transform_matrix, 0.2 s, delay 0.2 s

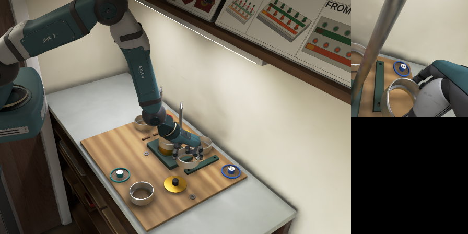R 594 -75 113, 5 10 -99, 95 -31 2, 52, tips 15 0 126, 15 92 127, 6 44 64. Base. Camera 242 -935 928, 27 77 -57, 95 -31 3
matrix: 0.305 0.951 0.050 0.594 0.946 -0.309 0.096 -0.075 0.106 0.018 -0.994 0.113; gripper: 0.052; thumb: 0.015 0.000 0.126; index: 0.015 0.092 0.127; middle: 0.006 0.044 0.064
base: 0.000 0.000 0.000

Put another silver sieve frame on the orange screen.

matrix: 0.206 0.978 0.035 0.530 0.972 -0.209 0.104 -0.012 0.109 0.012 -0.994 0.153; gripper: 0.038; thumb: 0.017 0.022 0.127; index: 0.016 0.071 0.128; middle: 0.006 0.044 0.063
